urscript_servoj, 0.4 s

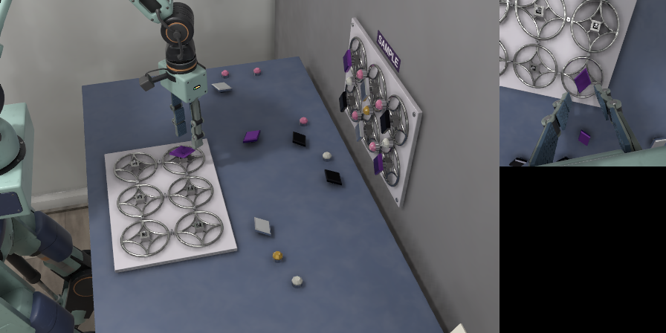R joints -40 31 -31 119 27 37 -38, 437 102 87, 0 0 -100, -48 87 0, 48. Torso joints 380. Base. Camera 339 -1037 1010, 15 73 -67, 98 -22 -1
servoj([-0.6985, 0.5417, -0.5400, 2.0731, 0.4637, 0.6420, -0.6622])
rq_move(166)
set_torso([0.380])
set_base([0.000, 0.000, 0.0000])

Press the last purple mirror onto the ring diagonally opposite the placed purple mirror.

servoj([-0.6878, 0.7562, -0.6072, 1.6979, 0.5448, 0.8621, -0.3754])
set_base([0.000, 0.000, 0.0001])
